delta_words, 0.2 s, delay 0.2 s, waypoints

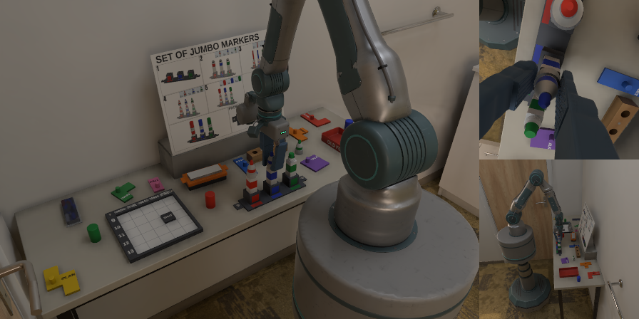R 69 680 971, 0 100 -1, -55 1 84, 26. Base. Camera 784, -1 57 82, 100 2 0

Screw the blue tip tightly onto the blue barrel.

R right 6 up 1 away 3 cw 29 close 10 B500499500
